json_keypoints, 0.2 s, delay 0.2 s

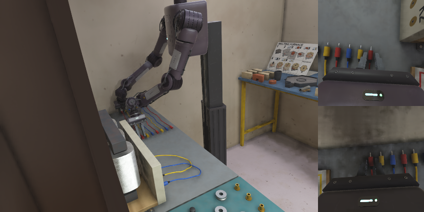R 512 -324 838, 14 -48 -86, -96 -29 0, 22. L 386 107 838, -14 48 -87, 96 29 0, 22. Base. Camera 369 1249 1485, -9 -92 -38, -98 15 -12
{"right": {"points": [495.0, -266.3, 941.3, 532.7, -318.0, 837.6, 492.0, -330.3, 837.7]}, "left": {"points": [403.4, 49.7, 942.1, 406.4, 113.4, 838.2, 365.8, 101.2, 838.2]}, "base": [0.0, 0.0, 0.000]}

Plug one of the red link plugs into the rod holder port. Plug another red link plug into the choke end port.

{"right": {"points": [495.0, -267.1, 937.5, 532.7, -317.9, 833.3, 492.1, -330.2, 833.3]}, "left": {"points": [403.4, 50.9, 938.7, 406.7, 114.4, 834.7, 366.1, 102.2, 834.6]}}
